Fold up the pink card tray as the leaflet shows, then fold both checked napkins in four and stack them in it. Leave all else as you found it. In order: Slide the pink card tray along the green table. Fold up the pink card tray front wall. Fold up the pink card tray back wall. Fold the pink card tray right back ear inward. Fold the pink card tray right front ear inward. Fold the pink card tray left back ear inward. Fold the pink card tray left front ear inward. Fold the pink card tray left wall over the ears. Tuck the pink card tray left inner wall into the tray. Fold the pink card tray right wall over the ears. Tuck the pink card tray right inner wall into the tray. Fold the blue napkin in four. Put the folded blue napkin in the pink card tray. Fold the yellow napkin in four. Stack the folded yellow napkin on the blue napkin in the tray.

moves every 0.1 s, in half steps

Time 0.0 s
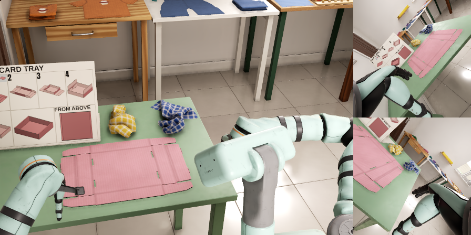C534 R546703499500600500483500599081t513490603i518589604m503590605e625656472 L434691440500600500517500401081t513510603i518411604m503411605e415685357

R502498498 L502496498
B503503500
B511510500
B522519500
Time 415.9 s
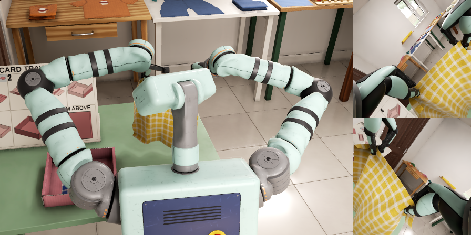C534 R520672559481597515461479590000t513533606i519540605m502538605e609653517 L481664551499598521503521402000t512466605i517458605m503460606e413636488

R500470498501504490500 L498492500
R500472498501506490500 L498492500498502500500
R500474498503504492500 L498494500498502500500
R500476498503502492500 L498496500498502500500
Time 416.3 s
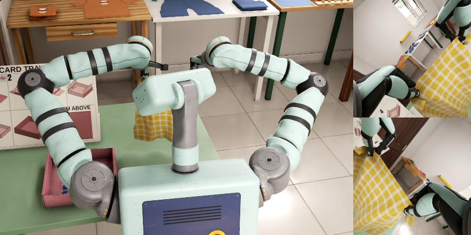C534 R521666559489598516463481591000t513533606i519540605m502538605e605648517 L480663552500598519501519402000t512466605i517458605m503460606e414636488

R499480496501504492500 L500496500498502500500
R500482498499504494500 L500496500498502498500
R498486498499502496500
hold
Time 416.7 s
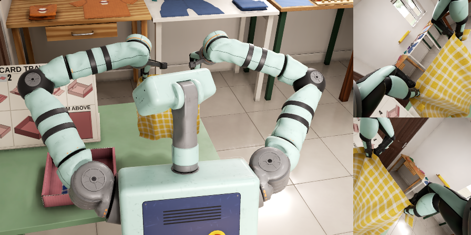C534 R520663559494599516464483592000t513533606i519540605m502538605e602645518 L480663552501598518500518402000t512466605i517458605m503460606e413636488

L500498498
R501496496
hold
hold
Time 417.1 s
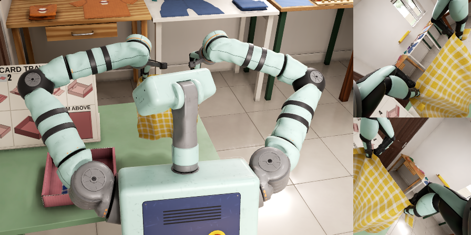C534 R521663559494599516464483592000t513533606i519540605m502538605e602645517 L480663552501598518500518402000t512466605i517458605m503460606e413636488

hold
hold
hold
hold
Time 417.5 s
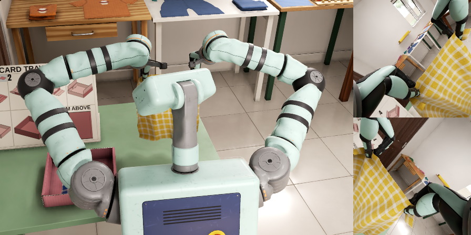C534 R521663559494599516464483592000t513533606i519540605m502538605e602645517 L480663552501598518500518402000t512466605i517458605m503460606e413636488

hold
hold
hold
hold
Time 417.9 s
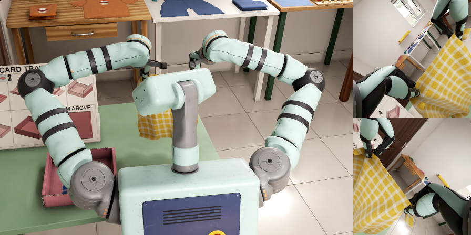C534 R521663559494599516464483592000t513533606i519540605m502538605e602645517 L480663552501598518500518402000t512466605i517458605m503460606e413636488

hold
hold
hold
hold
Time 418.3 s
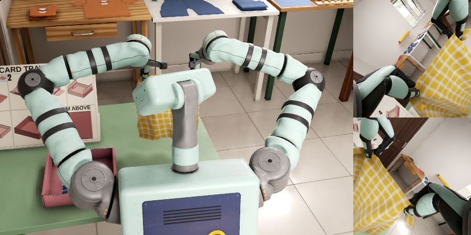C534 R521663559494599516464483592000t513533606i519540605m502538605e602645517 L480663552501598518500518402000t512466605i517458605m503460606e413636488

hold
hold
hold
hold
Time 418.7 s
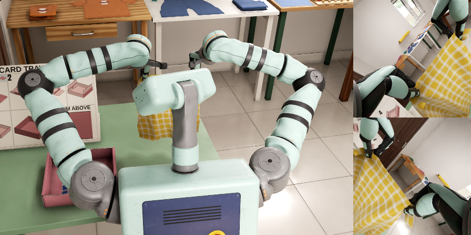C534 R521663559494599516464483592000t513533606i519540605m502538605e602645517 L480663552501598518500518402000t512466605i517458605m503460606e413636488

hold
hold
hold
hold
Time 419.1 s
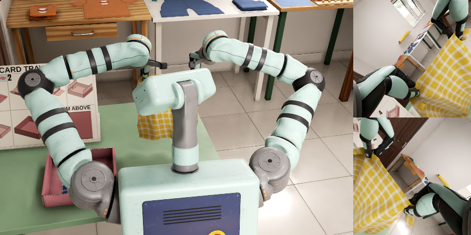C534 R521663559494599516464483592000t513533606i519540605m502538605e602645517 L480663552501598518500518402000t512466605i517458605m503460606e413636488

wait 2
Lt502488496i500507497m501505497
Lt501490497i501506498m501505498
Lt501491497i501505498m500504498
L497496496498500502500t501493498i500504499
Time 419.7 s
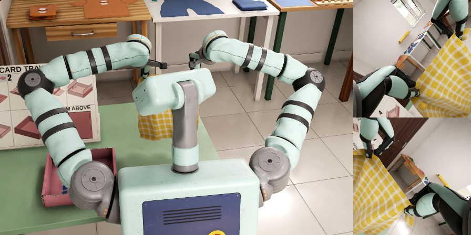C534 R521663559494599516464483592000t513533606i519540605m502538605e602645517 L480663552501598518500518402000t513466605i518458605m504459606e413636488

L494496497498498502500
L494498497500496500500t500493498
L493498495500496500500
L493496495500496500500t500494498
